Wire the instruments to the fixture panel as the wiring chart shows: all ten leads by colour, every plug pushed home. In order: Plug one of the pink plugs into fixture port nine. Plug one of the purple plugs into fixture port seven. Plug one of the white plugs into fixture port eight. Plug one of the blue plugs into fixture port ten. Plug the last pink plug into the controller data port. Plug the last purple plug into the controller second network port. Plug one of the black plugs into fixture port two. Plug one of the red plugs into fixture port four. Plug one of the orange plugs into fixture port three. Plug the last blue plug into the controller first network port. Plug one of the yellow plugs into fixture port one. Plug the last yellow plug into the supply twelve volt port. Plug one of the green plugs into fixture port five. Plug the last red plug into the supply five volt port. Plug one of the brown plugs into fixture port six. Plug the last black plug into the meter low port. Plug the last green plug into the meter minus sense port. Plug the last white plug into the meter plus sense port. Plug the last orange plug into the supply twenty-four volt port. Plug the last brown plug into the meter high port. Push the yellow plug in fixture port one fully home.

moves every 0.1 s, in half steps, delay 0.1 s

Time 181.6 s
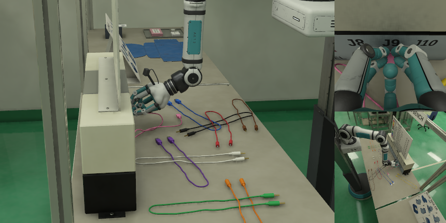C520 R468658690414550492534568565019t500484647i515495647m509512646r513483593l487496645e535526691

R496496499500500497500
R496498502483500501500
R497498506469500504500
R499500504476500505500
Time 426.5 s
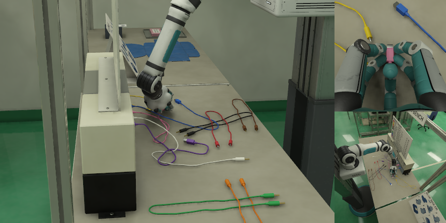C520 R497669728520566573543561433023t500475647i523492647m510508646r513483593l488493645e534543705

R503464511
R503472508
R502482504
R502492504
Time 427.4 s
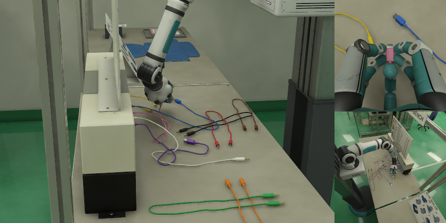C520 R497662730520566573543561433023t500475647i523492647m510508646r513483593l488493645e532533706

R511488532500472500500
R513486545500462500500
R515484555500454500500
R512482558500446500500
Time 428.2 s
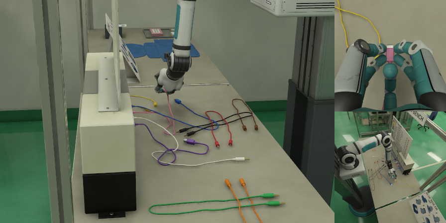C520 R499657749472566570575561473023t500475647i523492647m510508646r513483593l488493645e531514712

R497490527501468501500
R499492518501478501500
R500496511500488500500
hold
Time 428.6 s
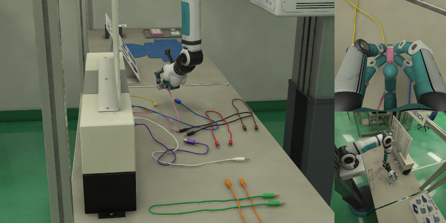C520 R498655753458566562579561490023t500475647i523492647m510508646r513483593l488493645e529512716

hold
hold
R501498501
R500498500 B499499500
R500498497
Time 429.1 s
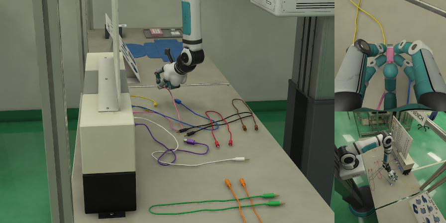C520 R497655753457566562579561490023t500475647i523492647m510508646r513483593l488493645e530512716

R498498496 B498497500
R497498494 B497496500
R497500494 B497496500
R494498492 B496495500
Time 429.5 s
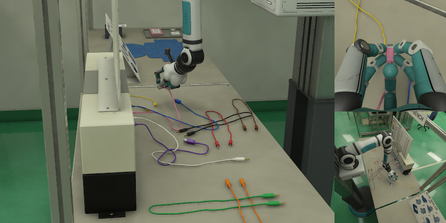C520 R498655753457566562579561490023t500475647i523492647m510508646r513483593l488493645e531512717

R492498488 B495494500
R492498488 B495493500
R494500486 B494493500
R491500483 B493492500
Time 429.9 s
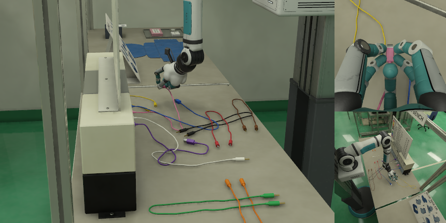C520 R497655753457566562579561490023t500475647i523492647m510508646r513483593l488493645e533512718

R489498482 B493491500
R489498482 B493490500
R489498482 B492490500
R486498479 B492489500
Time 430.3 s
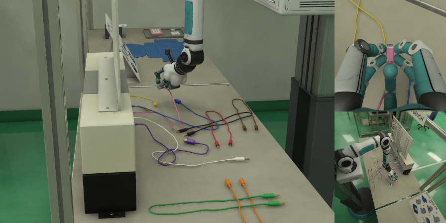C520 R498655753457566562579560490023t500475647i523492647m510508646r513483593l488493645e537513720

R486498476 B491489500
R486498476 B491488501
R485498475 B490488501
R485498475 B490488500
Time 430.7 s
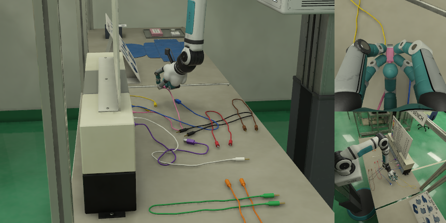C520 R497655753457566562579561490023t500475647i523492647m510508646r513483593l488493645e540513721

R485498475 B490487500
R483498474 B490487500
R483498474 B490487500
R485498472 B490487500
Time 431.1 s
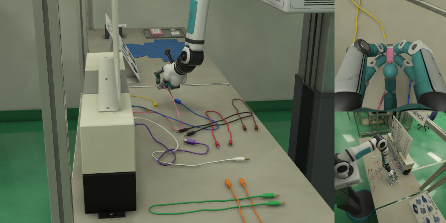C520 R497655753457566562579561490023t500475647i523492647m510508646r513483593l488493645e546515725

R485498472 B489486500
R483498474 B489486500
R485498475 B489487500
R483498474 B490487500
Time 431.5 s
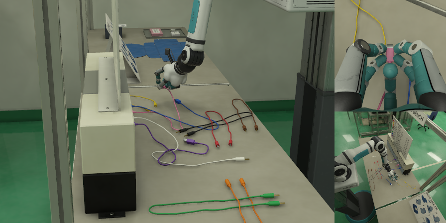C520 R498655753457566562579561490023t500475647i523492647m510508646r513483593l488493645e552517728

R485498472 B490487500
R483498474 B490487500
R485498475 B490487500
R486498476 B490487500
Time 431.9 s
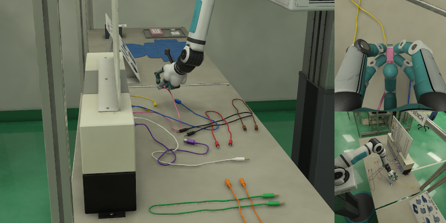C520 R497655753457566562579561490023t500475647i523492647m510508646r513483593l488493645e555518731

R486498476 B491488500
R486498476 B491489500
R486498476 B491489501
R489498479 B492490501
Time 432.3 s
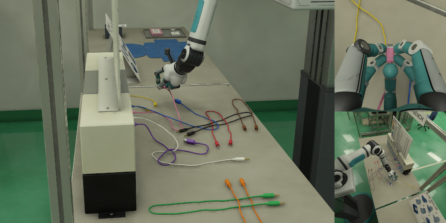C520 R498655753457566562579560490023t500475647i523492647m510508646r513483593l488493645e560520735

R489498482 B493490500
R488498483 B493491500
R490498485 B493492500
R492498485499500501500 B494492500
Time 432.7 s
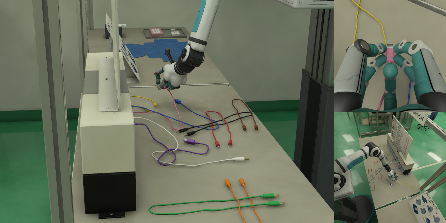C520 R497655752457566562579561490023t500475647i523492647m510508646r513483593l488493645e564523739

R494498486 B494493500
R494498489 B495494500
R495498490 B496495500
R497498492 B497495500
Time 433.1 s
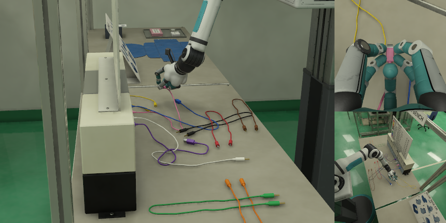C520 R498655752457566561579561490023t500475647i523492647m510508646r513483593l488493645e566524741

R497498494 B497496500
R497498497 B497497500
R499496499
B499499500
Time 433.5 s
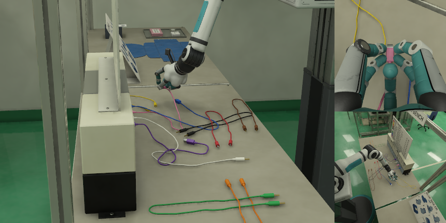C520 R498655752457566562579561490023t500475647i523492647m510508646r513483593l488493645e567525742

R500498500
hold
hold
R498490496500494500500
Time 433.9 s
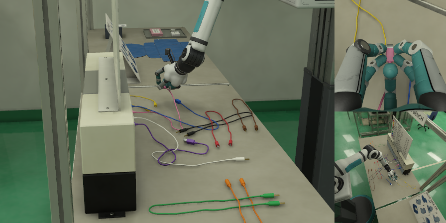C520 R498655752457566561579561490023t500475647i523492647m510508646r513483593l488493645e568525742

R494482486500486500500
R486472474500474500500
R482464464500464500500
R476450453497454500500
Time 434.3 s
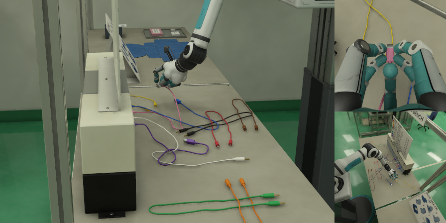C520 R495651748448566555579561502023t500475647i523492647m510508646r513483593l488493645e568522741

R472444444499448499500
R468442443500444500500
R468444443500444500500
R470442445499446499500
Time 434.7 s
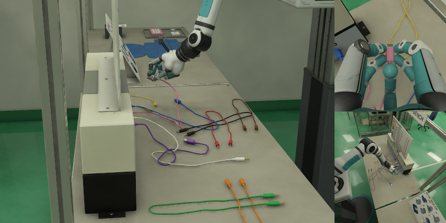C520 R487638733430566527571560536023t500475647i523492647m510508646r513483593l488493645e570506742

R468444446499446499500
R464452450497450500500
R464464456497456500500
R465484467500466500500
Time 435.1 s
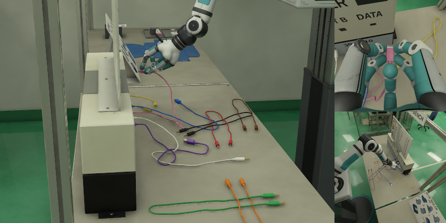C520 R480628720426567500554560559023t500475647i523492647m510509646r513483593l488493645e570498747

R464500477500476500500
R468514487
R473518497497496500500
R483512501
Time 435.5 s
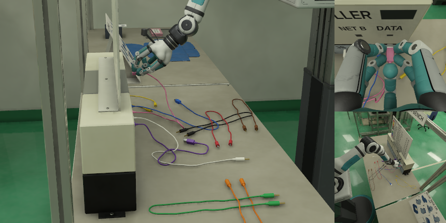C520 R473630716426567492548560565023t500475647i523492647m510509646r513483593l488493645e568501748

R490504502
hold
hold
hold
hold
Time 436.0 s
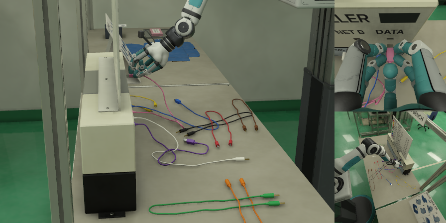C520 R471632716426567491547560564023t500475647i523492647m510509646r513483593l488493645e567504749

R499498504
R494498503501498499500
R490496502
R489496500
R490496502
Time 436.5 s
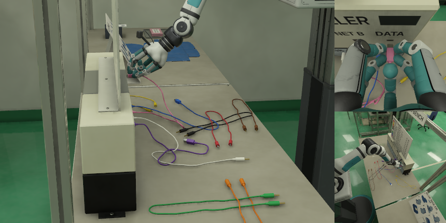C520 R469632716427568491547559565023t500475647i523492647m510509646r513483593l488493645e566505749

R490496502
R490496502
R494496503
hold
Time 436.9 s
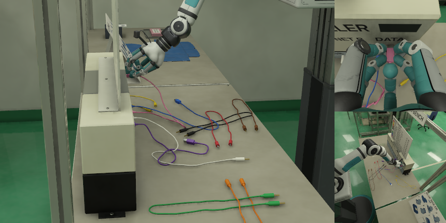C520 R467632716427568491547559565023t500475647i523492647m509509646r513483593l488493645e566506750

R497496503
hold
hold
Rm490489491l513507491
hold
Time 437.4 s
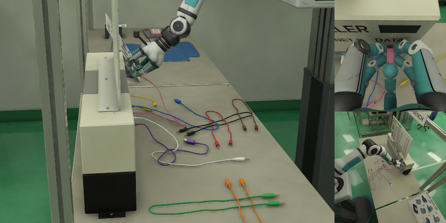C520 R467631716427568491547559565024t500475647i523492647m509510646r513483593l488494645e566506750

hold
hold
hold
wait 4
R494498503497500506500
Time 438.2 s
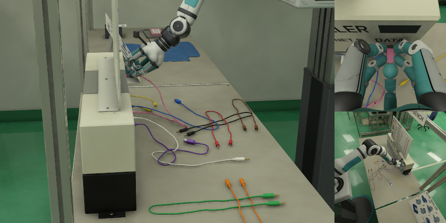C520 R467632716427568491547559565024t500475647i523492647m510509646r513483593l489494645e566506750

R493498502498500511500
R493496502498500514500
R492496500498500514500
R492496500499500510500
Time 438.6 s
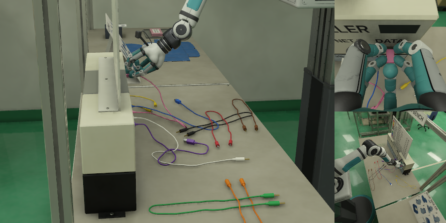C520 R466632716422562490542564564024t500475647i523492647m509510646r513483593l488495645e566508749

hold
hold
R493496502
hold
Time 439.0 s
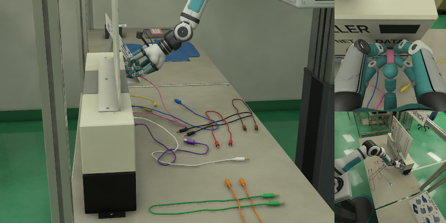C520 R466632715421561490541564564024t500475647i523492647m509510646r513483593l488495645e566509749

R490496502499500507500
R490494502498500514500
R489494500498500517500
R489496500498500517500
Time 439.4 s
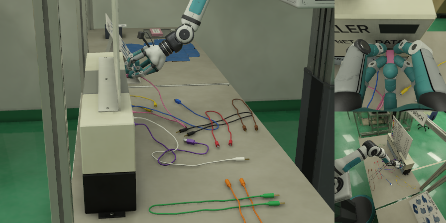C520 R466631716417555490537568564024t500475647i523492647m509510646r513483593l488495644e565511749

R489496500498500511500
Ri501500500
hold
Rt500498500
Rm493494498l507504498
